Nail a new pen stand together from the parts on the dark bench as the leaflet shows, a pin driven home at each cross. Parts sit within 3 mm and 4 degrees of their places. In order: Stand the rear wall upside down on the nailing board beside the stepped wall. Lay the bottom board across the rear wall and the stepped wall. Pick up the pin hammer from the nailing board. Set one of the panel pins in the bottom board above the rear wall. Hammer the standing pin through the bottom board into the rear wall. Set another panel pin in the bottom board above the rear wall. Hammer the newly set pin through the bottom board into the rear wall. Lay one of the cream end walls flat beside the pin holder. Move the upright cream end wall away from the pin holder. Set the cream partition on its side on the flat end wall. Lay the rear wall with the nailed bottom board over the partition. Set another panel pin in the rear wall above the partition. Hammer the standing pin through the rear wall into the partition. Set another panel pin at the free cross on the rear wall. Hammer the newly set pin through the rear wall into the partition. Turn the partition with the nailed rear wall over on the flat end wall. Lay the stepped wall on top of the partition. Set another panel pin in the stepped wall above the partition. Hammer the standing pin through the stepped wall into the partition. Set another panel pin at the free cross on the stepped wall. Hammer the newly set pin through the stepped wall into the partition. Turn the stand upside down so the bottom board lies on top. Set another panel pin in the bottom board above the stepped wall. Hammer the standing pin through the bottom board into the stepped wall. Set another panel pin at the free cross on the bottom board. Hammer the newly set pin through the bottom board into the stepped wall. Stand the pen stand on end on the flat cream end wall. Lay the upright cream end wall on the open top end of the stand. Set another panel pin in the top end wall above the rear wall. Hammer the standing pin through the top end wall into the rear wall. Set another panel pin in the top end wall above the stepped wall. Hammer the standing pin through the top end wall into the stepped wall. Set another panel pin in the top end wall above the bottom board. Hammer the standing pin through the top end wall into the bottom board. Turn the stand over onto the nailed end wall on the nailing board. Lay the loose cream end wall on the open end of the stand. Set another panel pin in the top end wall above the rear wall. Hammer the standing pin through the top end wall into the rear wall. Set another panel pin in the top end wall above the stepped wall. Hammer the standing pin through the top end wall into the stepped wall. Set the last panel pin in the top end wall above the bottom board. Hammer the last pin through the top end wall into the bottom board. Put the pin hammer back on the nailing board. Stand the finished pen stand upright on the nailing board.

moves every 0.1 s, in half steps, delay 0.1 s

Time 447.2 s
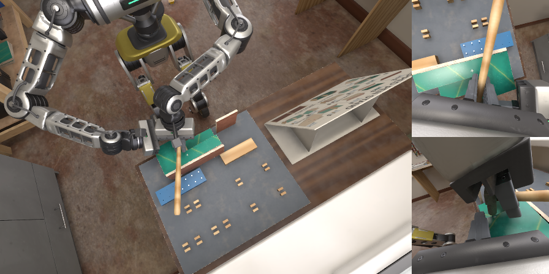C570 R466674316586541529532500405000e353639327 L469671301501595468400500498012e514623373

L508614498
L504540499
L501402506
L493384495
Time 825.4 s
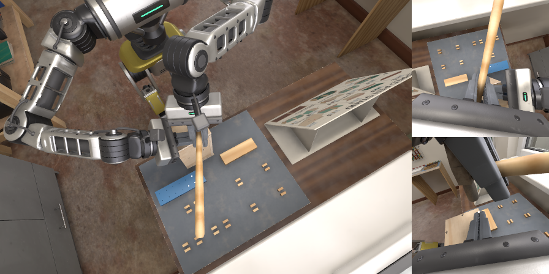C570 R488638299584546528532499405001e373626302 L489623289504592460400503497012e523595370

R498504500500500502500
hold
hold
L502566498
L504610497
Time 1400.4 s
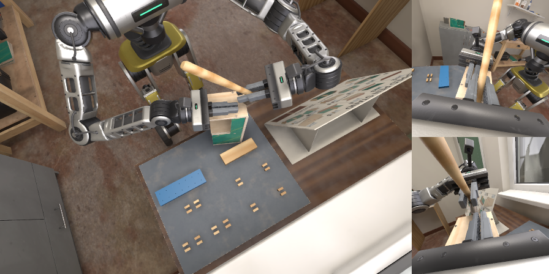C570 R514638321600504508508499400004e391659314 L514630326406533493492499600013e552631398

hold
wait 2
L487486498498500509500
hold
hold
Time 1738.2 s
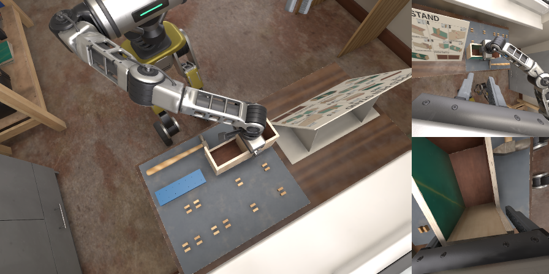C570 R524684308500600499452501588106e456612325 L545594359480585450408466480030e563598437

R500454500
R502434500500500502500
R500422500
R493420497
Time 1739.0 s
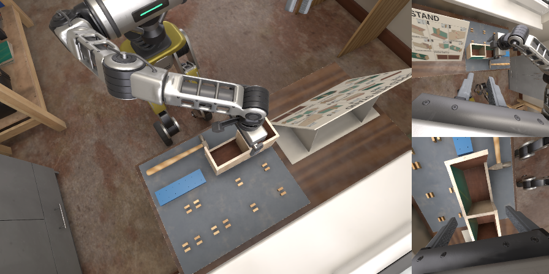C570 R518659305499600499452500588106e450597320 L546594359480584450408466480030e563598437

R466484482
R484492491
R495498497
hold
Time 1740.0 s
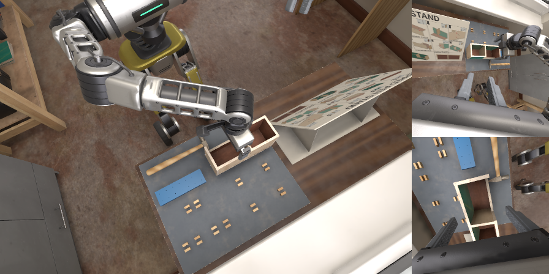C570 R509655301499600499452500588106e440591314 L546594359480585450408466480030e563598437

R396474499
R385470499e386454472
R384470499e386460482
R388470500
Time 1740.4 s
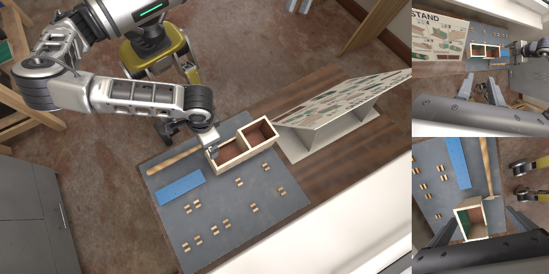C570 R487650301500600499452501588106e419582307 L545594359480585450408466480030e563598437

R392472499
R412478499
R438486498
R469492498
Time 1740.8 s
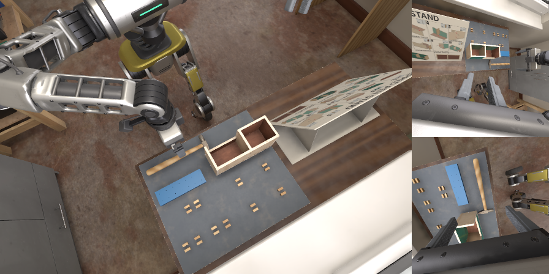C570 R466645301500600499452501588106e397578305 L545594359480585450408466480030e563598437

hold
hold
R500500500
hold
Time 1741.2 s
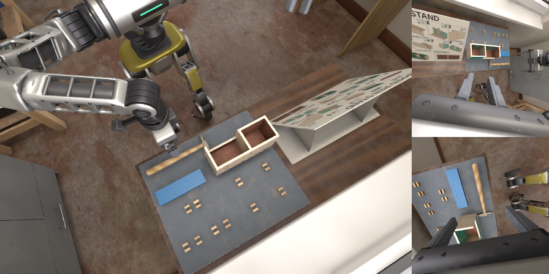C570 R464644301499600499452500588106e393578305 L546594359480585450408466480030e563598437

hold
hold
hold
hold
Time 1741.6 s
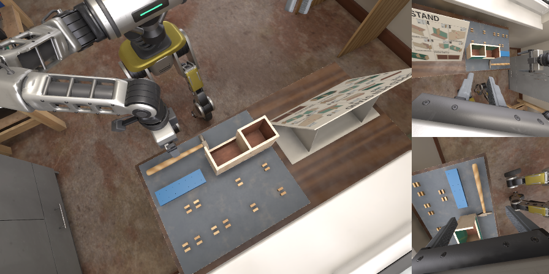C570 R464644301499600499452500588106e393578305 L545594359480585450408467480030e563598437

hold
hold
hold
hold
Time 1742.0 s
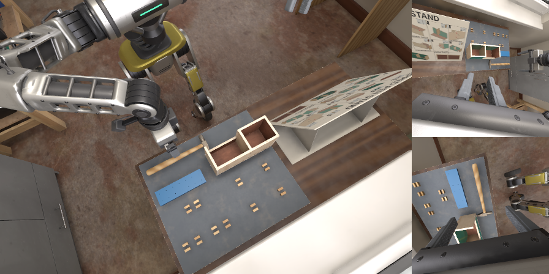C570 R464644301499600499452500588106e393578305 L545594359480585450408467480030e563598437

done
